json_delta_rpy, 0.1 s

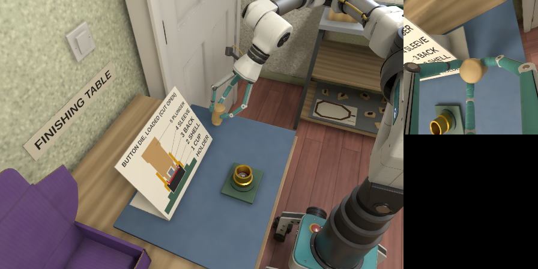R 516 -57 105, 42 39 -82, -60 -56 -57, 34, tips 0 -22 198, 23 12 199, -19 10 199. Camera 244 559 772, 31 -57 -76, -91 -42 -6

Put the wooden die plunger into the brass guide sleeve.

{"arm": {"position": {"x": -14.2, "y": 17.0, "z": 4.6}, "rotation": {"roll": -0.5, "pitch": 0.5, "yaw": 0.2}, "grip": 0.11}}
